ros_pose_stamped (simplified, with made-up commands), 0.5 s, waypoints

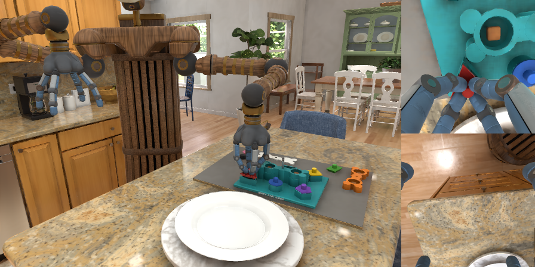R 569 -146 352, 0 0 -100, 0 100 0, 195, tips 0 -110 179, 109 0 179, 0 109 179, -109 0 179. L 582 511 87, 0 -1 -100, -4 100 -1, 12, tips 0 15 179, 16 0 178, 0 -16 179, -16 0 179. Base. Camera 1551 346 543, -95 -2 -31, -1 100 -3
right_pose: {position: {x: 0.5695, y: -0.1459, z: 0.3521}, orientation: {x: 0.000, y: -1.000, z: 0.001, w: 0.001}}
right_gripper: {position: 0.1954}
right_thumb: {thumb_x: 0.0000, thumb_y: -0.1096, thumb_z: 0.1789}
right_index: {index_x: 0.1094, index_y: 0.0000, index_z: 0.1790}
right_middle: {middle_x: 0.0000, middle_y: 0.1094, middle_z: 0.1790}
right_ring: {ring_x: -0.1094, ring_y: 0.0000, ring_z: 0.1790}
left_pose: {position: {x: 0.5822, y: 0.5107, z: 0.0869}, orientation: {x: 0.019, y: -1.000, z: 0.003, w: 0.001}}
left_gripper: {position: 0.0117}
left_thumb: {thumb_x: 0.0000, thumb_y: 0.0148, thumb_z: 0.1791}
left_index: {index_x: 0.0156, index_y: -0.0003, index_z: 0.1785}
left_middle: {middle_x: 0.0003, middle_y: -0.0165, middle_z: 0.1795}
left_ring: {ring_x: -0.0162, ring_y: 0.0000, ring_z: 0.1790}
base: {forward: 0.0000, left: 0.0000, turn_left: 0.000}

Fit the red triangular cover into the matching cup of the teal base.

right_pose: {position: {x: 0.5696, y: -0.1457, z: 0.3521}, orientation: {x: 0.000, y: -1.000, z: 0.001, w: 0.002}}
left_pose: {position: {x: 0.5822, y: 0.5112, z: 0.0766}, orientation: {x: 0.018, y: -1.000, z: 0.003, w: 0.001}}
left_gripper: {position: 0.0000}
left_thumb: {thumb_x: 0.0000, thumb_y: 0.0033, thumb_z: 0.1730}
left_index: {index_x: 0.0018, index_y: -0.0001, index_z: 0.1705}
left_middle: {middle_x: -0.0007, middle_y: 0.0005, middle_z: 0.1703}
left_ring: {ring_x: -0.0004, ring_y: 0.0002, ring_z: 0.1700}
base: {forward: 0.0000, left: -0.0001, turn_left: 0.000}
